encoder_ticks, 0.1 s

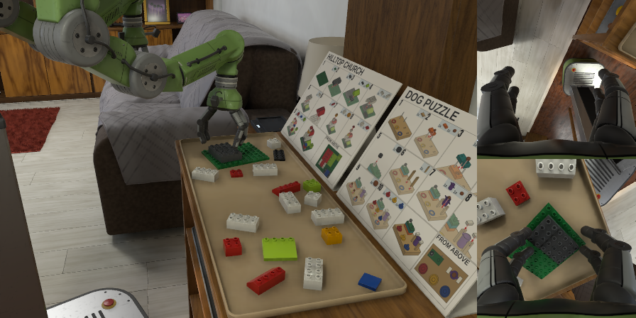R joints -17 -4 49 54 129 136 17, 466 -76 66, -13 -4 -99, -63 78 5, 76, tips 19 -46 146, 18 46 146, -18 48 146, -18 -49 146. L joints 22 -39 86 68 64 -153 133, 393 321 189, 0 0 -100, 0 -100 0, 126, tips 18 74 147, 18 -74 147, -18 -74 147, -18 74 147. Torso joints 741. Base. Camera -147 -1058 523, 52 75 -41, 83 -56 0
1850,1998,2604,2668,3516,3596,2245,76,19,-46,146,18,46,146,-18,48,146,-18,-49,146,2293,1606,3022,2822,2779,308,3557,126,18,74,147,18,-74,147,-18,-74,147,-18,74,147,741,0,0,2048

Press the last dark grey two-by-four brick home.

1855,1962,2549,2794,3603,3540,2473,76,19,-45,146,18,46,146,-18,48,147,-18,-48,146,2293,1607,3021,2822,2778,309,3557,126,18,74,147,18,-74,147,-18,-74,147,-18,74,147,741,0,0,2048
